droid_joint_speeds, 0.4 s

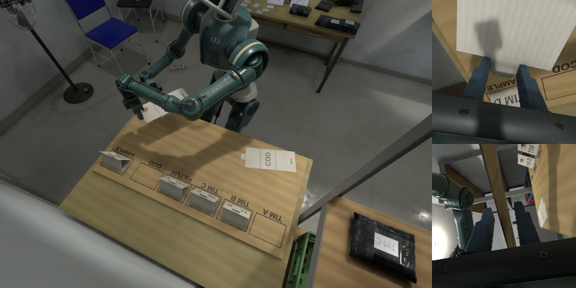R joints 14 30 -28 98 121 -61 5, 403 -36 177, 1 100 1, 1 1 -100, 28. L joints 75 6 -72 67 69 -98 -122, 532 -2 188, 2 0 -100, -1 100 0, 35. Torso joints 453. Base. Camera 584 793 1050, -28 -44 -85, -84 54 0

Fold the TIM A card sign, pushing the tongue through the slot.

[0.00, 0.00, 0.00, 0.00, 0.00, 0.00, 0.00, 0.75, 0.00, 0.00, 0.00, -0.01, 0.00, 0.00, 0.00, 0.70, 0.000, -0.063, 0.138, 0.456]
